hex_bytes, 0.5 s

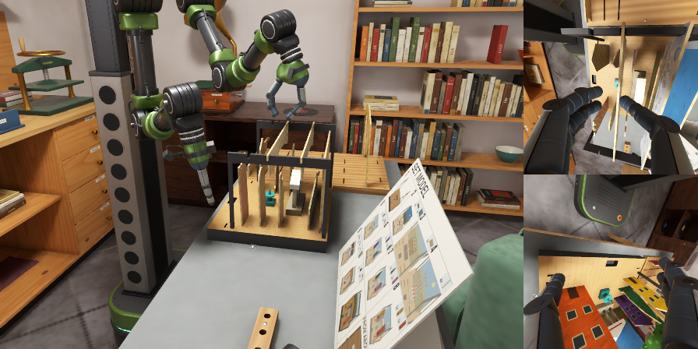R -147 403 978, 11 83 55, -18 -53 83, 126, tips 0 -75 145, 12 74 146, -12 74 146. L 60 258 1105, -23 97 -1, 94 22 -27, 23, tips 0 21 146, 12 -20 147, -12 -20 147. Base. Camera 529, 0 38 93, 100 0 0

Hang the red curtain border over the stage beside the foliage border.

7FE804801800800800000800800800800800800800800800DCC71F8AC94E71E916CFC800800800800800800800800800800800800
